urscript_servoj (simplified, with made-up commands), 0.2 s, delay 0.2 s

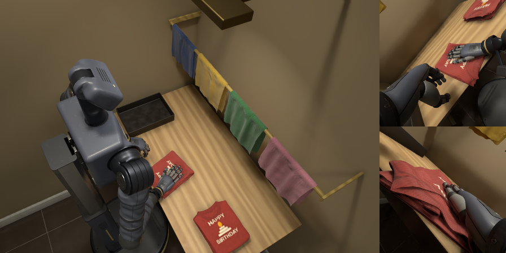R joints -20 16 -42 79 66 24 -56, 301 -47 752, 44 17 -88, 82 33 47, 29, tips 55 104 74, 27 144 97, 4 153 101, -18 145 97, -40 123 85. L joints -14 47 -63 135 -24 -62 55, 212 104 914, 1 -1 -100, -91 42 -1, 31, tips 14 -24 124, 21 -70 125, 4 -70 125, -13 -71 122, -27 -72 109. Torso joints 880. Base. Camera -44 -658 2248, 36 47 -81, 83 -56 4
right: servoj([-0.3550, 0.2767, -0.7360, 1.3818, 1.1457, 0.4158, -0.9789])
right: rq_move(177)
right: set_thumb([0.055, 0.104, 0.074])
right: set_index([0.027, 0.144, 0.097])
right: set_middle([0.004, 0.153, 0.101])
right: set_ring([-0.018, 0.145, 0.097])
right: set_little([-0.040, 0.123, 0.085])
left: servoj([-0.2419, 0.8193, -1.0979, 2.3476, -0.4123, -1.0828, 0.9628])
left: rq_move(173)
left: set_thumb([0.014, -0.024, 0.124])
left: set_index([0.021, -0.070, 0.125])
left: set_middle([0.004, -0.070, 0.125])
left: set_ring([-0.013, -0.071, 0.122])
left: set_little([-0.027, -0.072, 0.109])
set_torso([0.880])
set_base([0.000, 0.000, 0.0000])

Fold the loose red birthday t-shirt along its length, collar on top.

right: servoj([-0.4071, 0.2470, -0.7103, 1.3831, 1.1480, 0.4819, -0.9897])
right: rq_move(176)
right: set_index([0.027, 0.143, 0.097])
right: set_middle([0.005, 0.153, 0.102])
right: set_ring([-0.018, 0.144, 0.098])
left: servoj([-0.2415, 0.8182, -1.0982, 2.3478, -0.4121, -1.0842, 0.9619])
left: set_thumb([0.015, -0.024, 0.124])
left: set_index([0.021, -0.069, 0.125])
left: set_middle([0.004, -0.069, 0.125])
left: set_ring([-0.013, -0.070, 0.122])
